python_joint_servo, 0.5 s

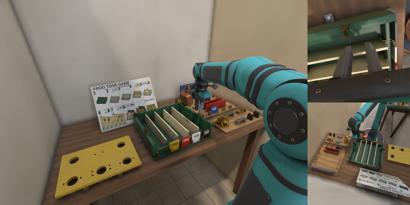R joints 25 -13 114 1 80 -114, 481 -188 947, 0 2 -100, -100 2 0, 24. Base. Camera -72 333 1354, 83 -36 -43, -43 -90 -6
arm.servo_j([0.430, -0.222, 1.981, 0.016, 1.388, -1.984])
arm.gripper.move(0.024)
base.move(0.000, 0.000, 0.000)

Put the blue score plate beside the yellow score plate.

arm.servo_j([0.589, -0.052, 1.816, 0.002, 1.379, -2.141])
